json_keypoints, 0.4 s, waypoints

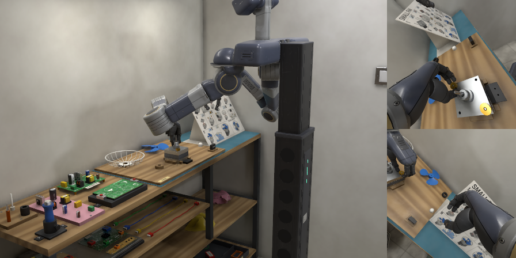R 406 -236 1042, 0 0 -100, 98 21 0, 29, tips 15 25 124, 24 69 125, 6 69 125, -10 41 66, -21 39 59. L 469 17 910, 0 0 -100, -20 98 0, 19, tips 15 -30 124, 24 -64 125, 6 -64 125, -10 -40 66, -22 -39 59. Base. Camera -680 1646 1476, 52 -82 -24, -85 -53 -2
{"right": {"points": [405.9, -235.8, 1161.8, 382.4, -241.0, 1041.7, 430.2, -230.9, 1041.8], "thumb": [14.9, 25.0, 124.3], "index": [23.7, 68.6, 125.3], "middle": [6.2, 69.0, 125.4], "ring": [-9.6, 40.7, 65.8], "little": [-21.0, 39.5, 59.4]}, "left": {"points": [468.4, 17.5, 1030.0, 464.8, 36.2, 910.0, 472.3, -1.9, 910.1], "thumb": [15.3, -30.2, 124.1], "index": [23.7, -64.2, 125.2], "middle": [6.1, -63.9, 125.5], "ring": [-10.0, -40.1, 65.7], "little": [-21.5, -38.8, 59.5]}, "base": [0.0, 0.0, 0.000]}

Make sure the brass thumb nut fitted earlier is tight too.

{"right": {"points": [406.1, -235.9, 1161.7, 382.5, -241.1, 1041.6, 430.3, -230.9, 1041.8], "thumb": [15.0, 25.2, 124.4], "index": [23.6, 68.1, 126.0], "middle": [6.2, 69.4, 125.4], "ring": [-9.6, 40.8, 65.4], "little": [-21.7, 39.5, 59.5]}, "left": {"points": [468.9, 16.9, 1029.7, 467.1, 26.6, 909.7, 470.5, 6.9, 909.7], "thumb": [20.0, -69.8, 104.0], "index": [20.7, -43.8, 117.1], "middle": [5.3, -43.7, 115.5], "ring": [-9.9, -40.1, 61.1], "little": [-20.0, -38.9, 54.6]}, "base": [-0.1, 0.0, 0.000]}
